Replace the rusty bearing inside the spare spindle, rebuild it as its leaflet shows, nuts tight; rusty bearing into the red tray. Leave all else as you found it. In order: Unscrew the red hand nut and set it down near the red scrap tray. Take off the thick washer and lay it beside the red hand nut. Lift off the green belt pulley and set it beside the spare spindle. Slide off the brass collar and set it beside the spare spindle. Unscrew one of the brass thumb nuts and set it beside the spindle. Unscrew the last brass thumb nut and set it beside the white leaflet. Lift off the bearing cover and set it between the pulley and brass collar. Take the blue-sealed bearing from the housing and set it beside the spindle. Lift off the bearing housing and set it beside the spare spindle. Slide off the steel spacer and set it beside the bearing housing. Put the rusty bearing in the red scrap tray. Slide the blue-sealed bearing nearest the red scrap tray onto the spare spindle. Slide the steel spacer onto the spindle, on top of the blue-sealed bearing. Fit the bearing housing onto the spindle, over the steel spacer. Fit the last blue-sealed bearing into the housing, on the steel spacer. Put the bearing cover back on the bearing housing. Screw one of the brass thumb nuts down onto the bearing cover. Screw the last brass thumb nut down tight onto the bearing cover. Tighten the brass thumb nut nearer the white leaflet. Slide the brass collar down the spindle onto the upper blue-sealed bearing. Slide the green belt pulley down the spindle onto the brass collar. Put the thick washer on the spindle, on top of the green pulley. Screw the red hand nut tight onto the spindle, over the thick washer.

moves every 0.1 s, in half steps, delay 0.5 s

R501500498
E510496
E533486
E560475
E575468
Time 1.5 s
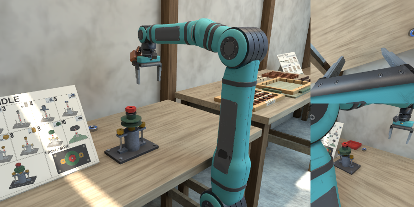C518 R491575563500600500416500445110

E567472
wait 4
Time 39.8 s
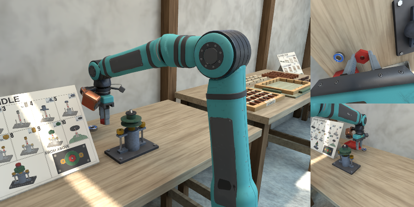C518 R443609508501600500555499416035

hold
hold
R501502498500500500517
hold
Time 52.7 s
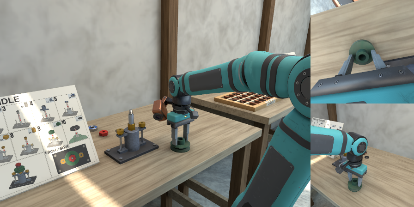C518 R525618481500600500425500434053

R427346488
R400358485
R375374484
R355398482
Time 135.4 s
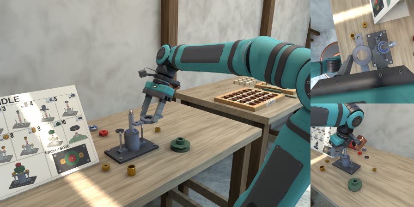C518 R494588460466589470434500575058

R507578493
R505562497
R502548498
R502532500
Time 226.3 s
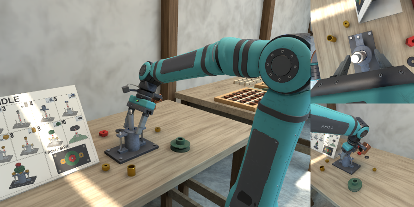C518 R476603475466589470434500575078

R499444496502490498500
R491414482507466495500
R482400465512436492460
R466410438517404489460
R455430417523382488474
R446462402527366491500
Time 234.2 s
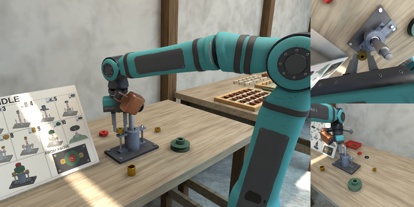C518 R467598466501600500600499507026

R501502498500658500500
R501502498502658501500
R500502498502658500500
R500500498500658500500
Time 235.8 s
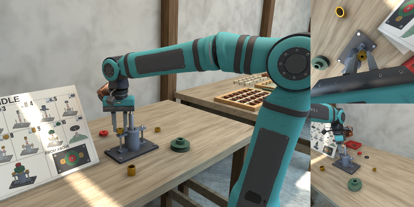C518 R467599466500600500400500504026

R501500498500572500500
hold
hold
hold
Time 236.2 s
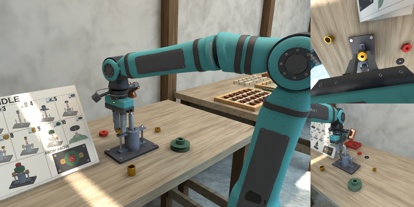C518 R467599466500600500435500576026

hold
R500500498500500500511
hold
hold
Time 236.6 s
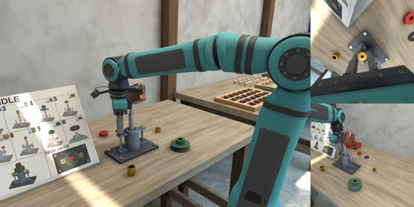C518 R467599466500600500480500598026

hold
R500500500500494500500
R500500500500458500500
R502500500500414500500
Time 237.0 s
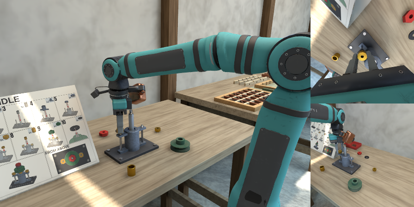C518 R467599466500600500481500598028

R502500498500376500500
R503502499500356500500
R501502498500348500500
R501502498500346500500
R502500499500344500500
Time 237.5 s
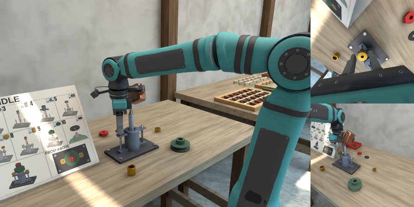C518 R466599466500600500477500597037

R502500499501344502500
R500500500501344502500
R500500500500344502500
R500500498500344500500
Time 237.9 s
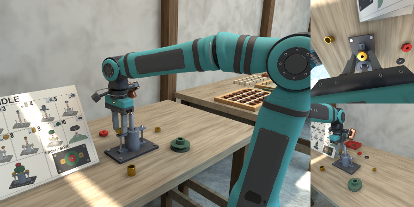C518 R467599466500600500421500562037

R501500498500344500500
R501500498500344500500
R501500499500344500500
R502500499500344500500
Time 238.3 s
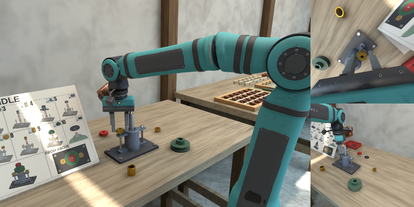C518 R467599466500600500401500485037

R502500499498344501500
R502500500498344500500
R502500500498344500500
R500500498500344500500
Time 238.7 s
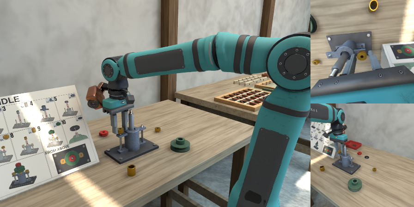C518 R466599466500600500443500418037

R501500498500344500500
R501500498500344500500
R501500499500344500500
R502500499500346500500
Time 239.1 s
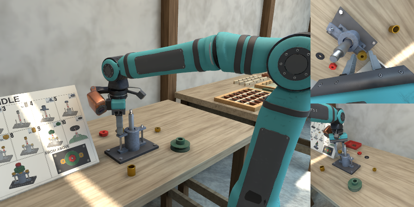C518 R466599466500600500521500402037

R500500500500380500500
R500502500500424500463
hold
hold
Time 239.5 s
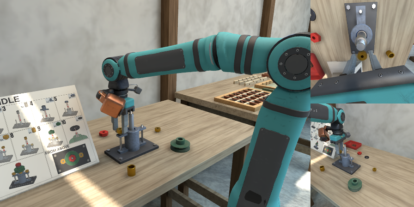C518 R466599466500600500585500448037

R500500498
R500500498500502500500
R500500498500538500500
R500500498500582498500
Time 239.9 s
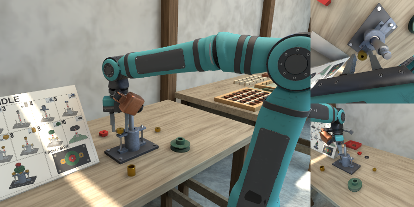C518 R466599466499600500599501514037

R500500498500624498500
R500502498500646500500
R500502498500656500500
R499500498500660500500
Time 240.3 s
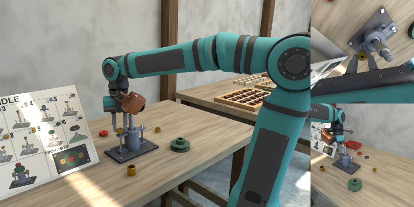C518 R467599466500600500598500519026

R499500498500660500500
R499500498500660500500
R500500497500660500500
R501500498500660500500
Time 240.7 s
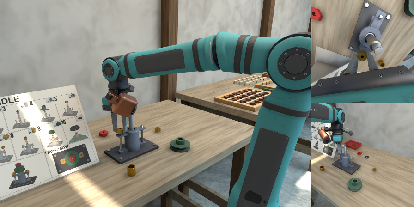C518 R467599466500600500595500470026

R500502498500660500500
R500502500500660500500
R500502500500658500500
R500502500500658500500
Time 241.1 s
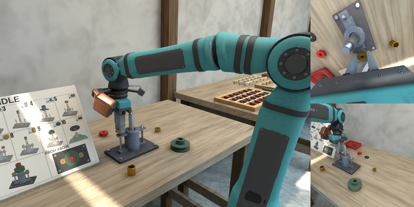C518 R467599466500600500543500409026

R500502500501658502500
R500502500503660500500
R500502500503660499500
R500500500502660501500
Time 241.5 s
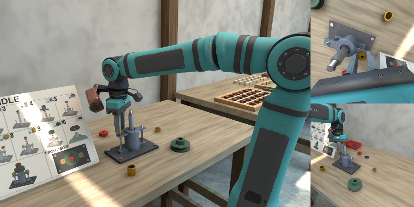C518 R467599466500600500462500408026

R500500500502658500500
R500500500502658500500
R500500500500658500500
R500502500500658500500
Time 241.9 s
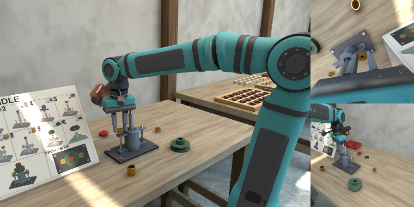C518 R467599466500600499406500466026

R500502500500658500500
R501502498501656498500
R501500498501622498500
R501500498501578498500
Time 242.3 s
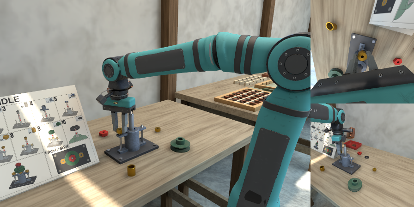C518 R467599466500600500411500546026

hold
hold
hold
hold
